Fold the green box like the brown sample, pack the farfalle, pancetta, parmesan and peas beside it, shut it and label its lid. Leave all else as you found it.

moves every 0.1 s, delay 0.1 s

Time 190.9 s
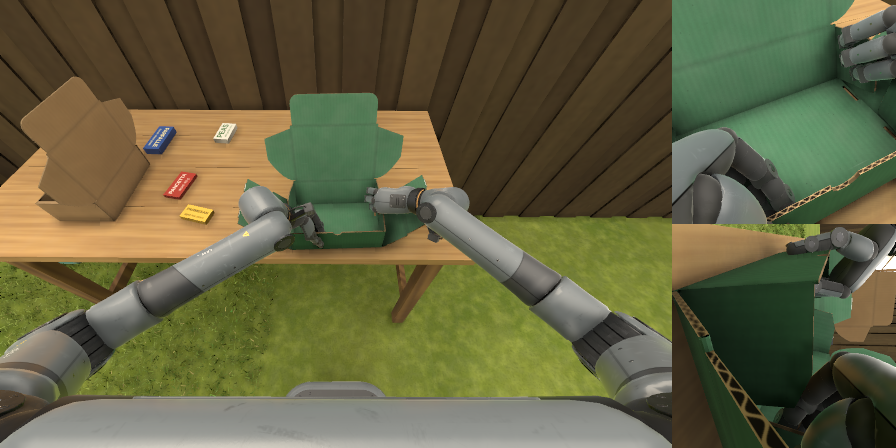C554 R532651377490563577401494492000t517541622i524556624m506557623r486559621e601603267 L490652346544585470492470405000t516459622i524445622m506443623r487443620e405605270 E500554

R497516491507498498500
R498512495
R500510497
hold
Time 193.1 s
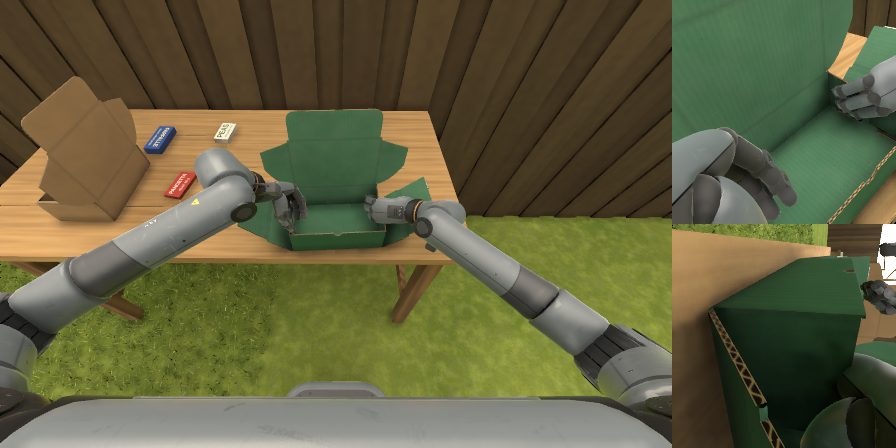C554 R532653375490561579401496491000t518541622i524556624m506557624r487557620e601605265 L474628347525594476465485408034t516478624i526427625m506428624r485428621e390589270 E500554

L473486506509515505500t500505500i500497500m500496500r500495500
L473487506509515505500t500502500i500499500m500498500r500498500
L473489506509515505500t501504500i500496500m500496500r500496500
L473490506509515504500i500498500m500498500r500498500
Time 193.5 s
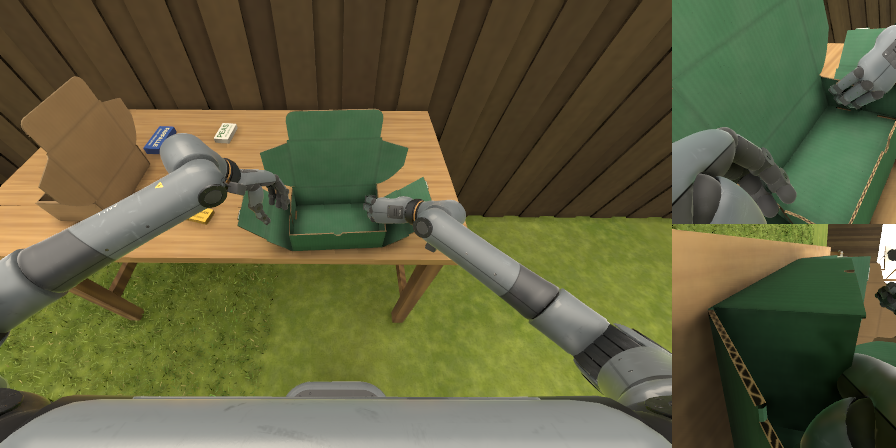C554 R532653375490561579401496491000t517541622i524556624m506557624r487557620e601605265 L461623349514598485445494416041t516482624i526425625m506424624r485424621e384581266 E500554

L474493507510515504500t500503500i500497500m500497500r500497500
L475496507510515503500t500502500
L477499506510515501500t500502500i500498500r500498500
L479501506510514500500t500502500i500498500m500498500r500498500
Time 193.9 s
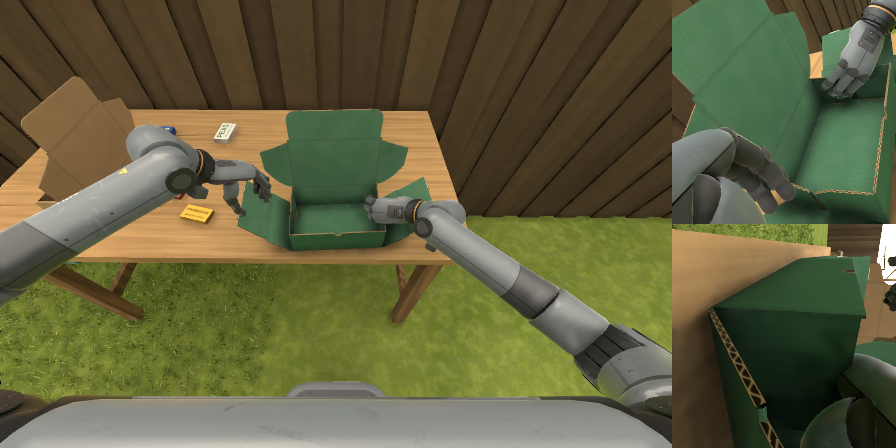C554 R532653375490561579401496491000t517541622i524556624m506557624r487557620e601605265 L449620352507600499426504433047t517485624i526422624m506421625r485421621e380575262 E500554

L479502506511514500500t500502500
L479504506511515499500t500502500i500498500r500498500
L480505506511515499500m500499500
L480506507511515499500t500502500i500498500m500499500r500498500
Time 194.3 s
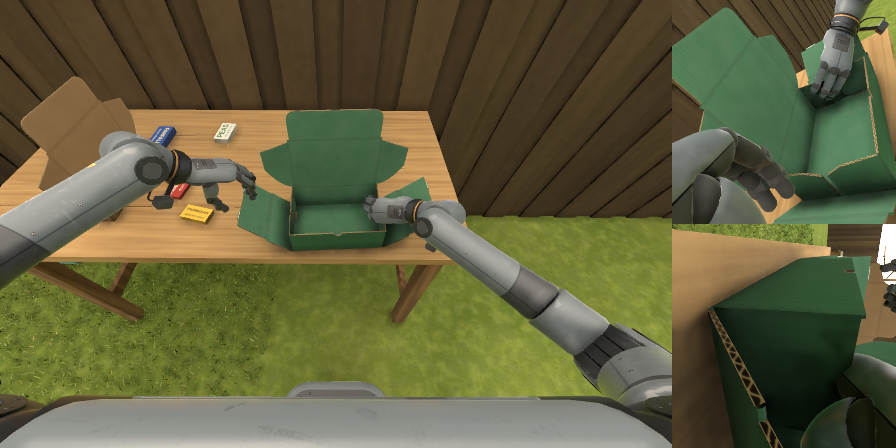C554 R532653375490561579401496491000t517541622i524556624m506557624r487557620e601605265 L441621355509599512415514450051t517487624i527420624m506420625r484419621e378575258 E500554

L480506508510515500500m500499500r500499500
L480507508510515500500t500502500m500498500r500499500
L481507508510515500500i500499500r500499500
L481506508510515499500i500499500r500498500
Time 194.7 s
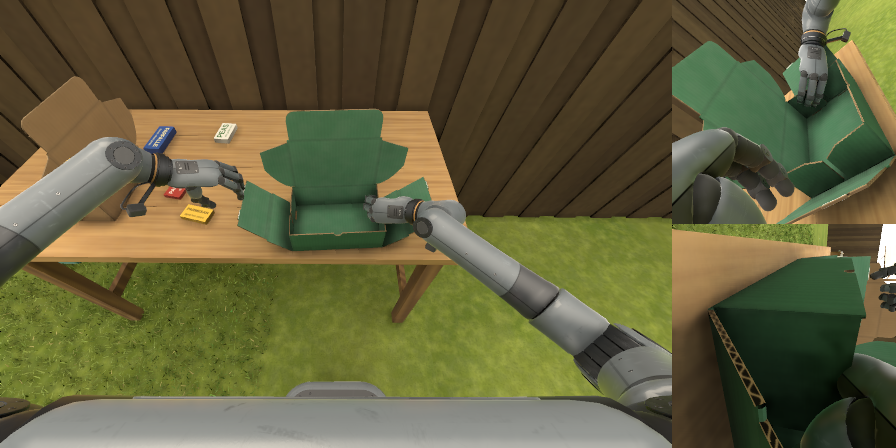C554 R532653375490561579401496491000t517541622i524556624m506557624r487557620e601605265 L432623358514596525406521473054t517488624i527418624m506418625r484418621e380579257 E500554

L482506509511515499500t500501500i500499500m500499500
L484509508511515499500t500501500i500499500m500499500
L486517507508513499500
L490527506504511497500
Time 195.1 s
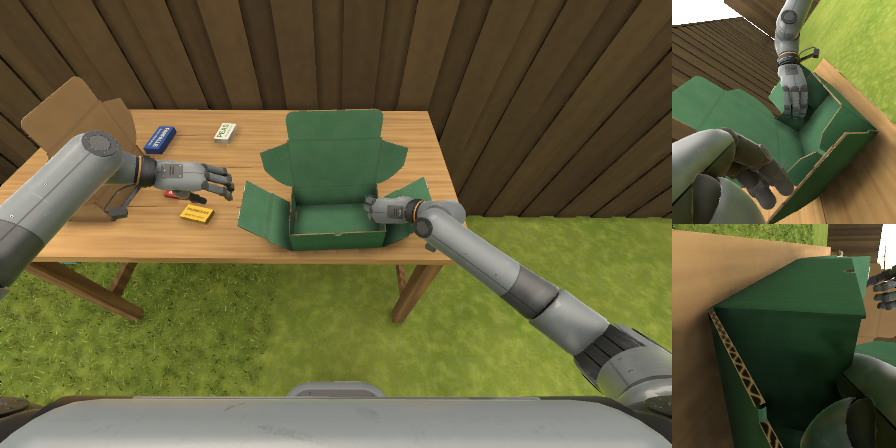C554 R532653375490561579401496491000t517541622i524556624m506557624r487557620e601605265 L425626362523590536403526498056t517489624i527417624m506417624r484416621e383584261 E500554

L495540505501508496500
L499546503498505496500
L501531502498503497500
L501511501
